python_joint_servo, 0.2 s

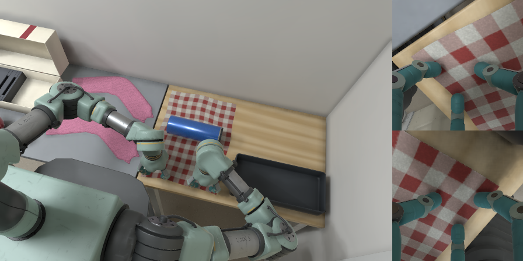R joints 26 51 -44 128 100 -128 -77, 338 -268 17, 0 0 -100, -100 0 0, 45, tips 0 -30 147, 27 15 147, -26 16 146. L joints 68 0 -99 102 -146 104 72, 337 -88 17, 0 0 -100, 100 1 0, 46, tips 0 31 146, 27 -16 146, -27 -15 146. Torso joints 402. Base. Camera -6 -287 1010, 48 9 -87, 26 -97 4
right.servo_j([0.448, 0.886, -0.776, 2.240, 1.754, -2.232, -1.340])
right.gripper.move(0.045)
right.move_thumb(0.000, -0.030, 0.147)
right.move_index(0.027, 0.015, 0.147)
right.move_middle(-0.026, 0.016, 0.146)
left.servo_j([1.186, 0.002, -1.731, 1.785, -2.555, 1.820, 1.263])
left.gripper.move(0.046)
left.move_thumb(0.000, 0.031, 0.146)
left.move_index(0.027, -0.016, 0.146)
left.move_middle(-0.027, -0.015, 0.146)
torso.move(0.402)
base.move(0.000, 0.000, 0.000)

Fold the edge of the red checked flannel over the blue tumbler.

right.servo_j([0.433, 0.882, -0.770, 2.232, 1.735, -2.223, -1.357])
right.gripper.move(0.046)
right.move_thumb(0.000, -0.031, 0.147)
right.move_index(0.026, 0.016, 0.147)
right.move_middle(-0.027, 0.016, 0.146)
left.servo_j([1.180, 0.002, -1.736, 1.775, -2.558, 1.812, 1.258])
left.move_middle(-0.027, -0.016, 0.146)
